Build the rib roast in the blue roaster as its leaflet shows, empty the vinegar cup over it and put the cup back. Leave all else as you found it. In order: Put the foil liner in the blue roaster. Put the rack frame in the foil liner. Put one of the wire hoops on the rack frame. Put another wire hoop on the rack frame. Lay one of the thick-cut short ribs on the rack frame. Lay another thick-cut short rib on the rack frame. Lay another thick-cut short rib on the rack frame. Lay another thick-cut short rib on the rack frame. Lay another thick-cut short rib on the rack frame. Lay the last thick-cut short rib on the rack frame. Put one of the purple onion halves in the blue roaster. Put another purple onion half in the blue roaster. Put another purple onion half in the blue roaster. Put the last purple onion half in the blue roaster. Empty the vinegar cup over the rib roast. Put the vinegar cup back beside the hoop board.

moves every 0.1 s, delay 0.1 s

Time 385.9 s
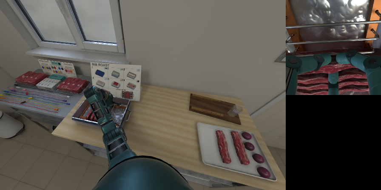C547 R434657361480598504430489429019t500487649i512507649m478513652e467624295 E500547

Ri490495494
Ri490495494
R500500500t500504498i492496496m515492493
Rt500501500i497499499m505497498
Rt500499500i501500500m499500500
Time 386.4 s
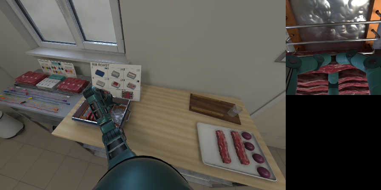C547 R434657361481598504430490429019t500487649i512507649m478513652e467624295 E500547

Rt500499500i501501500
Rt500498500i502501500m499500500
Rt500497500i503501500m499501500
Rt500497500i503502500
